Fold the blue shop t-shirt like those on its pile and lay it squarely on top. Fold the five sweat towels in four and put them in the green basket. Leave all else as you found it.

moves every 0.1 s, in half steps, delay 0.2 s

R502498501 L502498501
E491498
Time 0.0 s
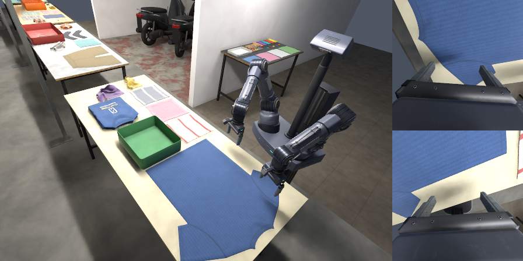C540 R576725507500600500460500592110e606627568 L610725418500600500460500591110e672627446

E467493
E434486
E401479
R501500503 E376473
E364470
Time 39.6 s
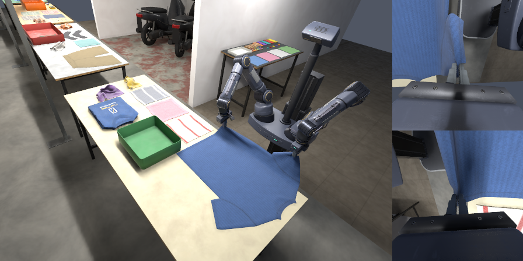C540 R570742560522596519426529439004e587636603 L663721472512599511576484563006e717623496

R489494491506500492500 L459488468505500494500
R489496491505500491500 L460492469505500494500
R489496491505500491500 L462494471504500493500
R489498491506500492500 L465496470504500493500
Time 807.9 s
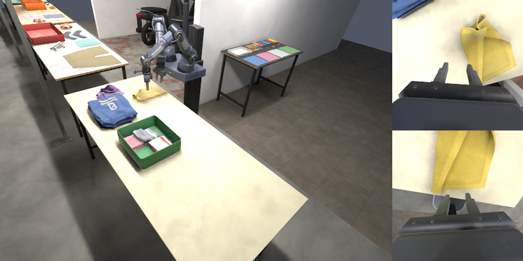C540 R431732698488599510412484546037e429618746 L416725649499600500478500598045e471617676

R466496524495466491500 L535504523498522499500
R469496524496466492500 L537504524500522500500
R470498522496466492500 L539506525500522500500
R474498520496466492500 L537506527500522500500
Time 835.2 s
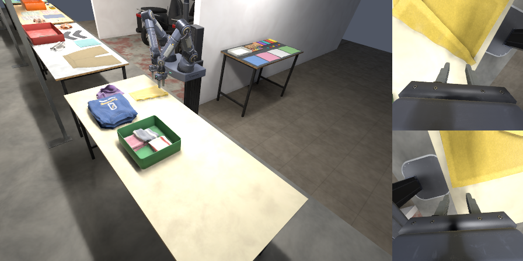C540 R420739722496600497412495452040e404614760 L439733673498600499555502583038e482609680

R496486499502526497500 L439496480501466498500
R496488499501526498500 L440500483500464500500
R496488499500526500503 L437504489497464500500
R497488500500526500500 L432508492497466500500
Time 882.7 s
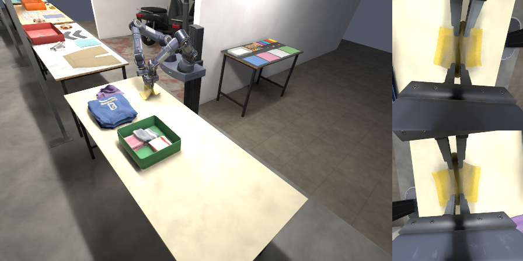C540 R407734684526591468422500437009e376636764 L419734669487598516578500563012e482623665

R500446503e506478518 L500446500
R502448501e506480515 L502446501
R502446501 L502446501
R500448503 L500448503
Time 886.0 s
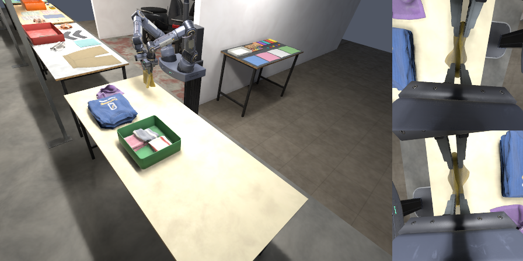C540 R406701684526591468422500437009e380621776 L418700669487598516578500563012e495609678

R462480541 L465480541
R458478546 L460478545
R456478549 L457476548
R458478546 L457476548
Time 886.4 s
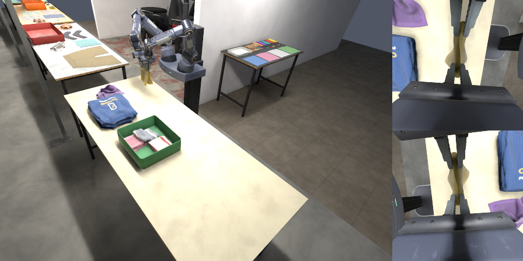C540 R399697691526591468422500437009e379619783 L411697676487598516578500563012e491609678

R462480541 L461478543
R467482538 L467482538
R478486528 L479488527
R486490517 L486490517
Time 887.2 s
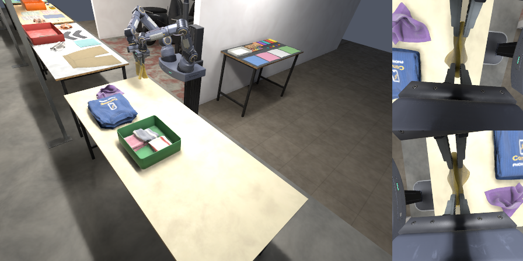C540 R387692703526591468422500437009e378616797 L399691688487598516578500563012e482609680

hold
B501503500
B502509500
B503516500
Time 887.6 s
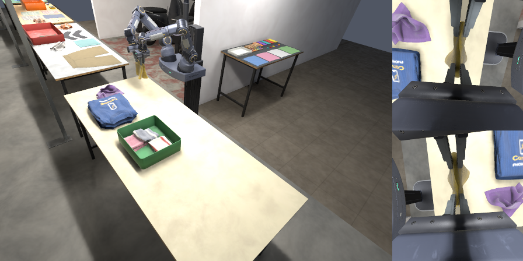C540 R387692703526591468422500437009e378616797 L399691688487598516578500563012e482609680

B504522500
B506528500
R503498500 B507534500
B508539500
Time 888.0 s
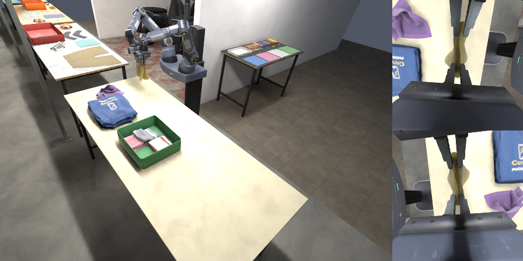C540 R390692698526591468422500437009e381616792 L402691683487598516578500563012e484609675

B509544500
B509549500
B510554500
B511557500
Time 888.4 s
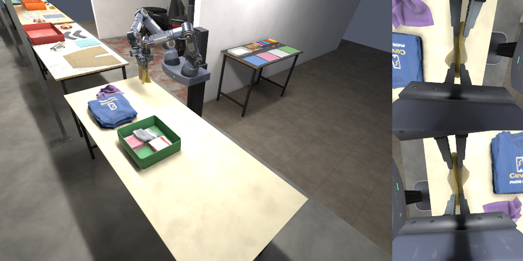C540 R399692681526591468422500437009e388616777 L411691666487598516578500563012e492609660

B513562500
B513564499
B514568499
B514570500
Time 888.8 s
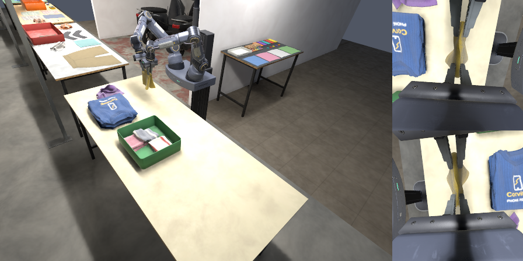C540 R409692662526591468422500437009e400616755 L421691646487598516578500563012e504609639

B514571500
B514574500
B515575500
B515574500
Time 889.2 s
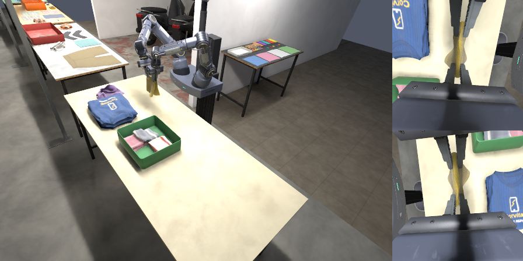C540 R425692632526591468422500437009e414616729 L437691617487598516578500563012e517609612

B515573500
B514572500
B514572500
B514569499
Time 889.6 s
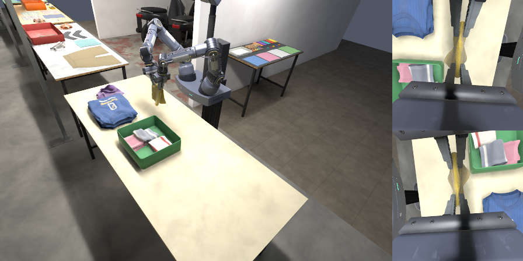C540 R439692603526591468422500437009e429616700 L452691588487598516578500563012e532609584

B513566500
B512562500
B512559500
B511556500
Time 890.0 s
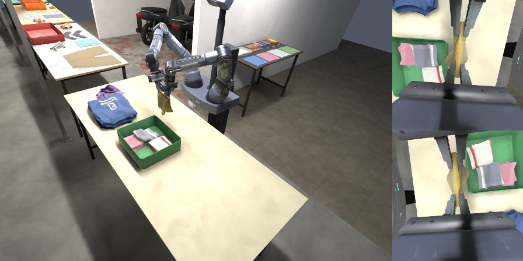C540 R453692576526591468422500437009e443616673 L466691561487598516578500563012e546609556

B510551500
B509547500
B509541499
B508537500
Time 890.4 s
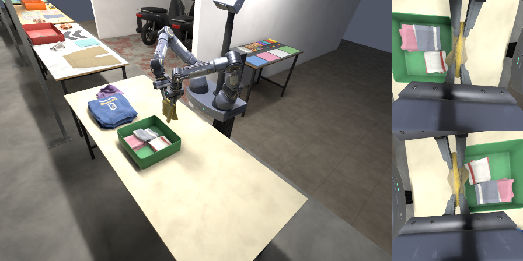C540 R465692555526591468422500437009e454616652 L477691540487598516578500563012e558609535

B506531500
B504525500
B504519500
B503513500
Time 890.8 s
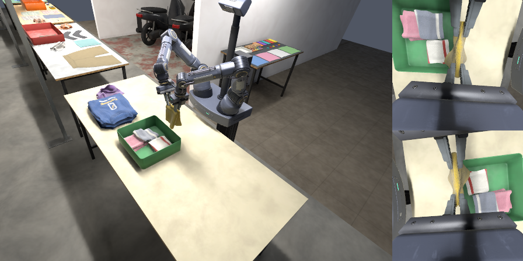C540 R471692542526591468422500437009e462616637 L484691527487598517578500563012e565609520

hold
hold
hold
hold
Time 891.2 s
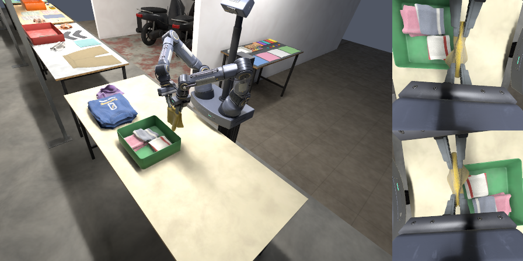C540 R474692538526591468422500437009e465616632 L486691522487598517578500563012e568609515

hold
hold
hold
hold
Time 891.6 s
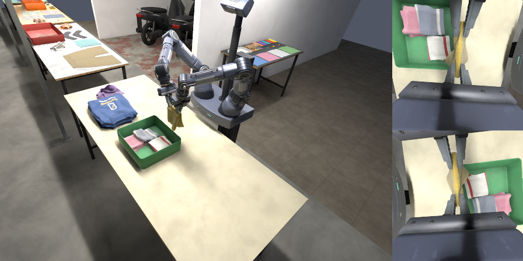C540 R473692538526591468422500437009e465616632 L486691523487598516578500563012e568609515

hold
hold
hold
hold
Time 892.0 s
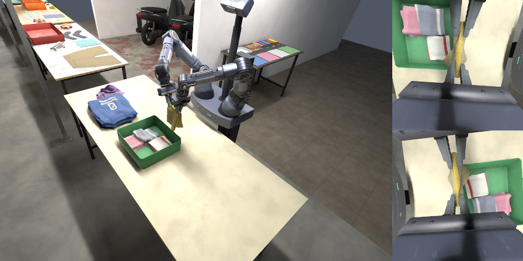C540 R473692538526591468422500437009e465616632 L486691523487598516578500563012e568609515

hold
hold
hold
R497498498 L497498498
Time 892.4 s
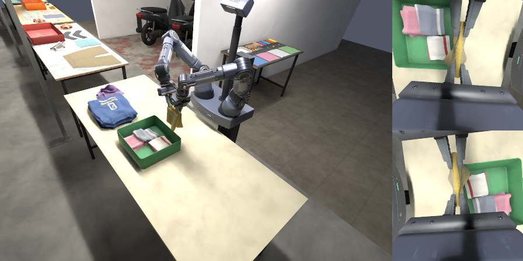C540 R473692538526591468422500437009e465616632 L486691523487598516578500563012e568609515

R491498493 L492498491
R482500484 L482500484
R474500477 L476500476
R467500471 L468500470
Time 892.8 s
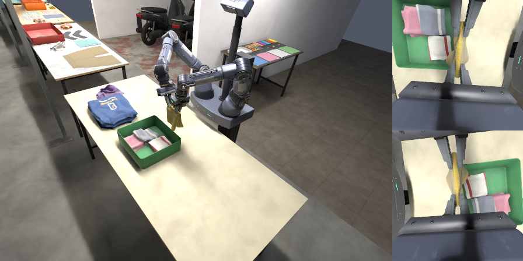C540 R472692537526591468422500437009e464617631 L484691522487598516578500562012e567610514

R463500466 L463500466
R462502465 L463500463
R462502465 L464502464
R462502465 L463502466
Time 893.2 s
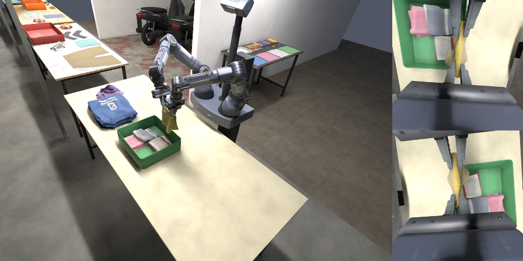C540 R465692530526591469422500437009e461621625 L477692515487598516578500562012e561614512

R462502465 L462502465
R462502468 L462504465
R462502468499502502500 L463504466
R463504466 L463504466
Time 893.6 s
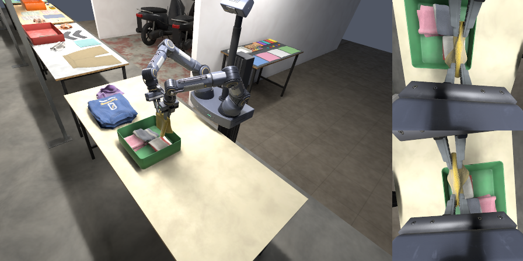C540 R456693522526591469422501437009e459627617 L468692507487598517578500562012e553619510

R463506466 L463506466
R460510466499500502500 L462510465499500502500
R462512468498500503500 L463514466496500502500
R463516469496500505500 L465518467495500503500
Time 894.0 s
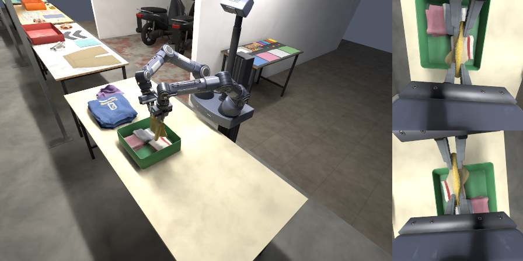C540 R448694514525591468422500438009e458633609 L460694499487598517578500562012e545627508

R466520468 L466520468495500503500
R467524471496502502500 L468524470
R467528471495500503500 L468528470496500502500
R467532474496500505500 L470530474495500503500
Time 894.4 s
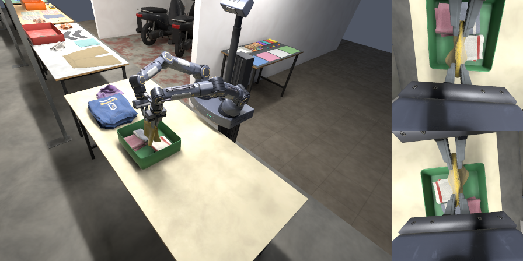C540 R440698507524591466422497438009e458641600 L452698492485598514578503562012e536635508

R471534475496500505500 L471534475493500505500
R475538477491500508500 L475538477491500508500
R476542481486500514500 L476542481487500513500
R478544486484500518500 L480542484485500516500
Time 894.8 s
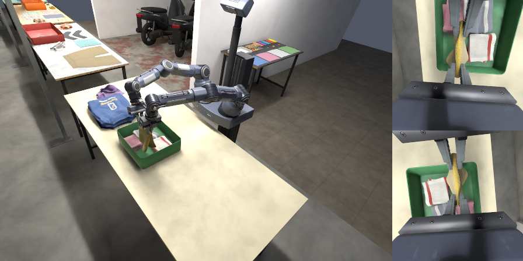C540 R433706500522590463422493438009e460651591 L445706485483598511578507562012e528645509

R480544487484500518500 L480546484484500518500
R477544484482500519500 L478546483484500520500
R476542481482500519500 L476542481484498520500
R476536481485500519500 L476536481485498519500
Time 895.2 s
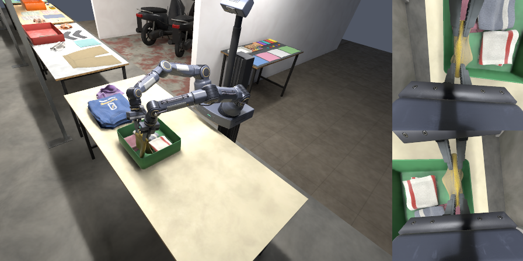C540 R428716497511588453424477439009e457654594 L440716481472596500577522560012e529646508

R478530486488502516500 L480530484486500517500
R483520489490502513500 L484520488490500513500
R491512493494500508500 L491510493494500508500
hold
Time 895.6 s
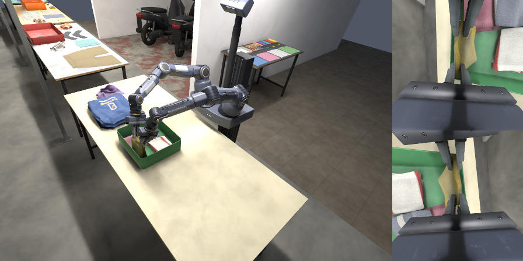C540 R423723493501583444427462443009e455657595 L435723477460591491572538558012e531647506

R500498500499500502500
hold
L502498501
hold
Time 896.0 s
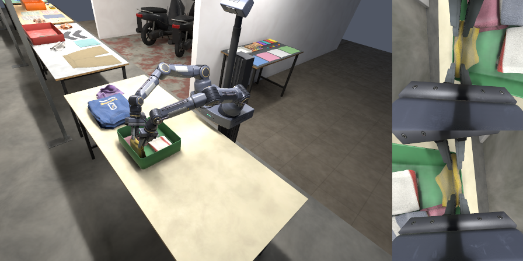C540 R422724492499582443428460443009e454658595 L434724477458590489572540557012e530648506

hold
hold
R503498502 L504498501
hold
hold
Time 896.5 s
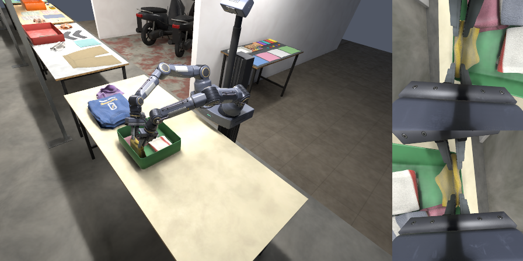C540 R422724492499582443428460443009e454658595 L434724477458590489572540557012e530648506

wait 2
R503494502499500502500 L504496501499500502500
R506490502498500503500 L506492502498500503500
R508484503495500506500 L508484503495500506500
R511480506495500509500 L512480504494500508500
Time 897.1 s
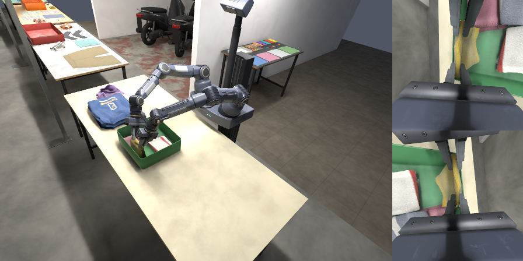C540 R422724492499582442428459443009e454658595 L434724476457590489571541557012e531648506

R515480510491500511500e494472523 L517480508493500509500
R521484512490500513500e495470526 L521484512491500511500
R525490517491500511500 L524490514491500511500
R525496517494500508500 L525496517493500509500
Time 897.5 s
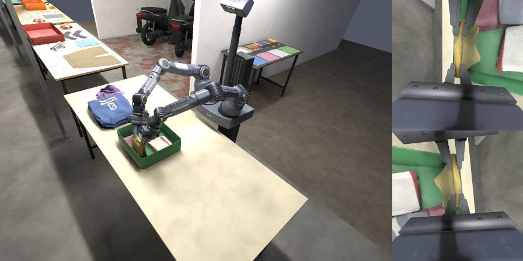C540 R425721493494579439431452446009e454652599 L437721477452586485569548555012e535641505

R523500516495500506500 L523500516495500506500
R520502513495500506500 L520502513496500505500
R513502510 L514502511498500503500
R509502507 L509502507
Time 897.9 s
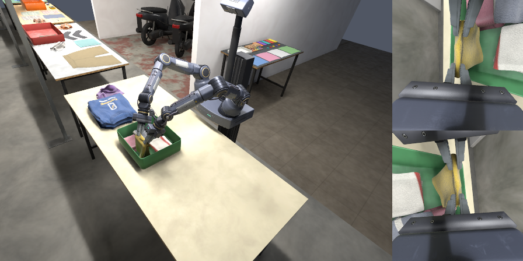C540 R429720496489575435434445448009e454645604 L442720481447583481566554552012e539633507

L505500504
R503500502
hold
R500498503499500502500
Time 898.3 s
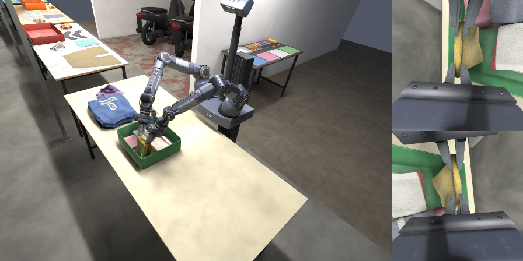C540 R431721497488575434435445448009e455643604 L443721482446582480565555552012e540631508

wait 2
R502498501
hold
R500496500 L500496500
R497492498 L497494498
R491488495501500498500 L492490494
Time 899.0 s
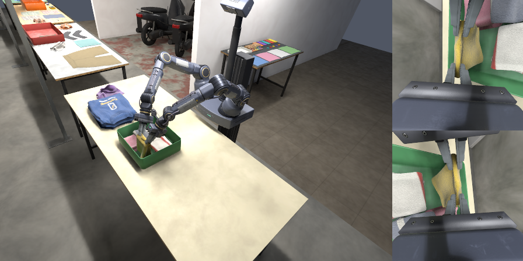C540 R431721497488574434435444449009e455643604 L443721482446582480565555552012e540631508

R488486493 L489486491501500498500
R483486489501500498500 L483484489
R480488487502500497500 L480488487502500497500
R478492486502500497500 L478492486502500497500
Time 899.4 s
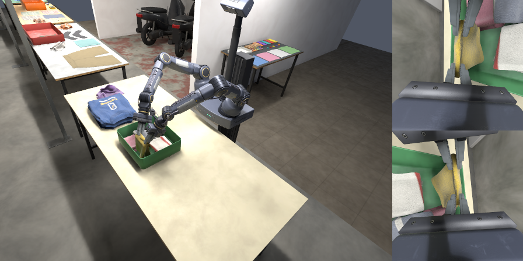C540 R429719496489575435434445448009e454644604 L441719480447582480565555552012e540633507

R477494484502500497500 L480496484502500494500
R478498483504500495500 L481498482502500494500
R480500484505500497500 L480500484504500495500
R484506488504502495500 L484508488504498495500
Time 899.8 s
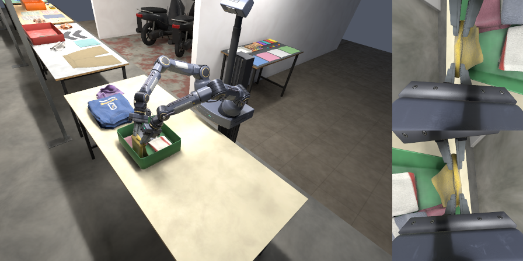C540 R425718493491576436433448447009e454650601 L437718477449584482567552553012e537638506

R491512493504502495500 L489514491504498495500
R497522500 L498520499
R508524506 L506524505
R516522512500500500500 L516522512
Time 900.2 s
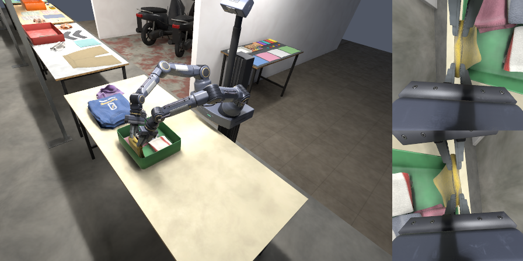C540 R420719489494579439431452446009e455656596 L433720474453587485569547555012e532645506

R519514518 L520516516
R522508520 L524508519
R527506521 L527506521
R527504521 L527504521e513488493
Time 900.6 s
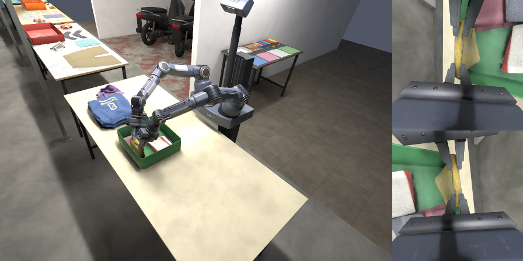C540 R422724491494579439431453445009e454656597 L435724475453587485569547555012e533645505

R527504521 L527502521e516488492
R525502520 L525500520e513484500
R525500520 L526500518e510482503
R522498520 L524498519e508484503
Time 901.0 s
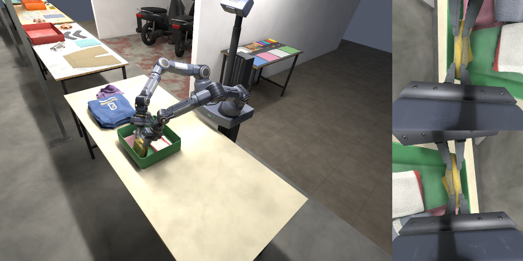C540 R427725494494579439431452446009e453651601 L439726479453587485569547555012e537640504

R521500519 L520500516501500498500e506488502
R514500511501500498500 L514498511e503492502
R509498507 L509498507
hold
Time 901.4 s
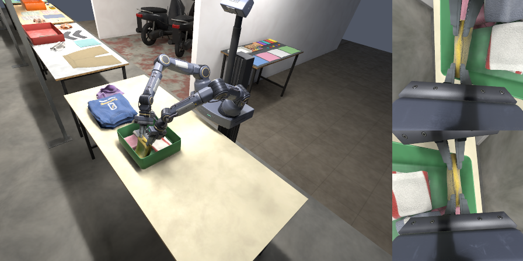C540 R432726498494579439431452446009e453646604 L444726483453587485569547555012e539636505

hold
hold
hold
hold
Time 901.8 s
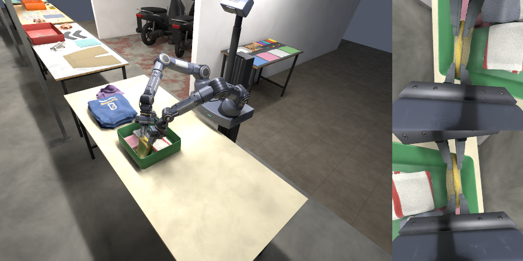C540 R433726499494579439431453445009e453646604 L446726484453587485569547555012e540635506

hold
L503500502
R505502504 L506502505
R509506507 L509504507
R514510514501500498500 L514508511
R519512518 L520514516501500498500
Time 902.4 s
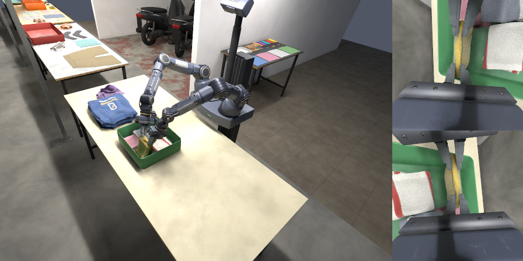C540 R433726499494579439431453445009e453646604 L446726484453587485569546555012e540635506

R521516519501500498500 L522516517
R521518519 L522518517501500498500
R521518519501500498500 L522518517502500497500
R521518519504500498500 L519518518
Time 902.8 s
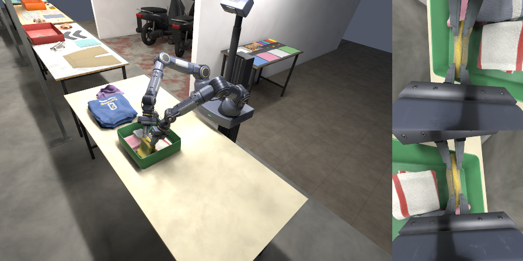C540 R437729502495580440430454445009e454644605 L449729487454587486569546556012e540633506

R519518518 L519518518500500497500
R519518518502500497500 L520520516500500497500
R521520519 L520520516502500497500
R519520518502500497500 L519520518502500497500
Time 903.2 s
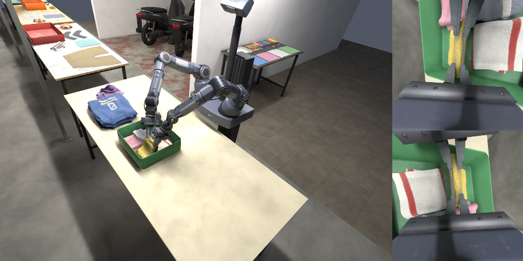C540 R440733505496581441430456444009e454643605 L453733490455588487570544556012e540632507

R520522516504500495500 L519520518502500497500
R519522518504500495500 L519522518504500495500
R518522516502500497500 L518522516
R516520515502500497500 L518522516502500497500
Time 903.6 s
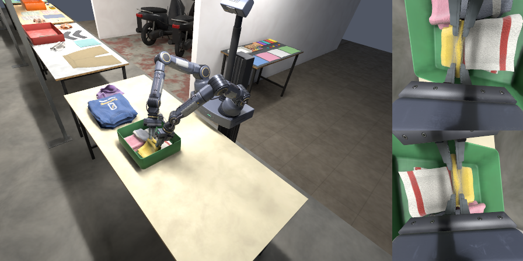C540 R445738509498582442429458444009e454643605 L457738494457589488571542557012e539632508

R516518515504500495500 L517518514502500497500
R514516514 L516516512502500497500
R510512510 L511512509
R508508506503500500500 L505506507
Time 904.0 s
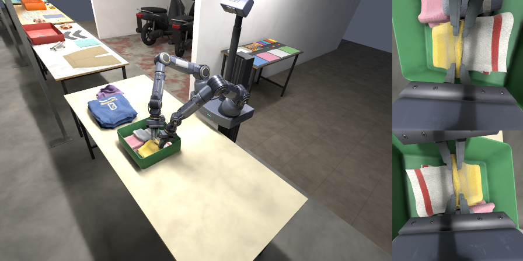C540 R448743512500583444428461443008e454644605 L460743497459591490572539558012e538633508

L505502504
L503500502
R500498503
hold
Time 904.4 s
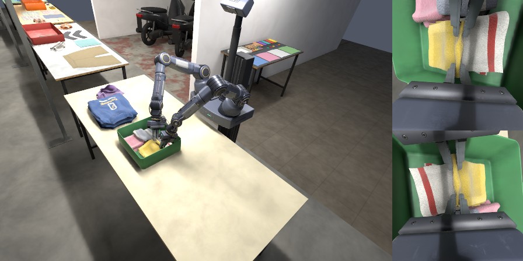C540 R449745513501583445427463442008e454644605 L462745498460591491572538558012e537633509

hold
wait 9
R498496499500500500510 L498496499500500500510
R495496496500500500517 L495494496500500500514
R494496495 L494494495
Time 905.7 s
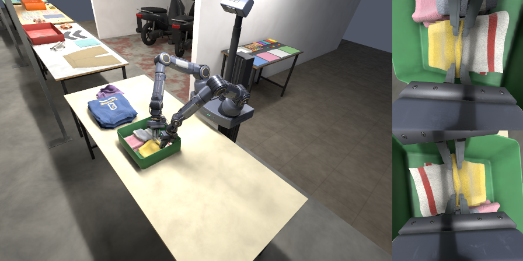C540 R449745514501583445427463442008e454644605 L462745498460591491572538558012e537633509

R494494495500500500521 L494496495500500500514
R495494496 L495496496
R498496499 L497496498
R500498500
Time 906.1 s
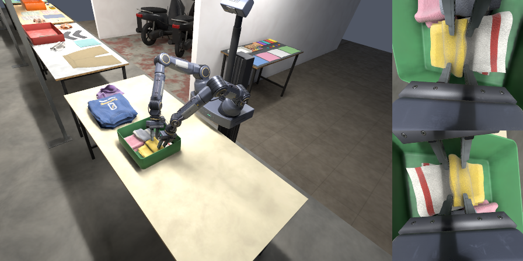C540 R448744513501583445427463442025e453645605 L460744497460591491572538558030e538634508

hold
hold
R501494506 L503494502
R500488510 L508486503
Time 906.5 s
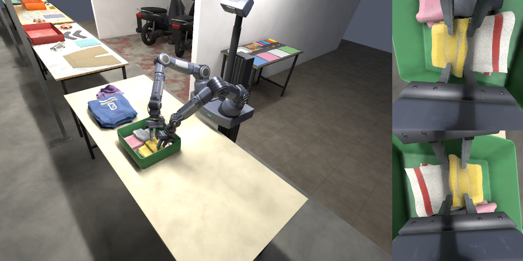C540 R447744512501583445427462442029e453645605 L460744497460591491572538558030e538634508

R499478517 L512474504
R501470521 L515466504501500498500
R503464522504500498500 L516462505502500497500
R508464519509500495500 L518464506507500495500
